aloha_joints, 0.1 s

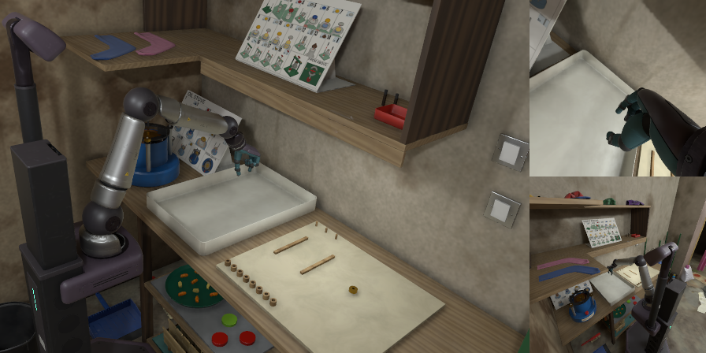R joints -6 24 -4 88 4 30 -2, 641 46 177, 0 0 -100, 100 4 0, 25, tips 15 19 124, 15 74 125, 6 44 74, -10 40 66, -21 39 60. Torso joints 566. Base. Camera -425 -1172 1008, 61 64 -46, 75 -66 9
[-0.110, 0.426, -0.078, 1.544, 0.063, 0.526, -0.035, 0.26, 0.015, 0.019, 0.124, 0.015, 0.074, 0.125, 0.006, 0.044, 0.074, -0.010, 0.040, 0.066, -0.021, 0.039, 0.060, 0.566, 0.000, 0.000, 0.000]

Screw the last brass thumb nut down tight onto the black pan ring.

[0.025, 0.417, -0.067, 1.592, 0.116, 0.490, -0.132, 0.26, 0.015, 0.019, 0.124, 0.015, 0.074, 0.125, 0.006, 0.044, 0.074, -0.010, 0.040, 0.066, -0.021, 0.039, 0.059, 0.566, 0.000, 0.000, 0.000]
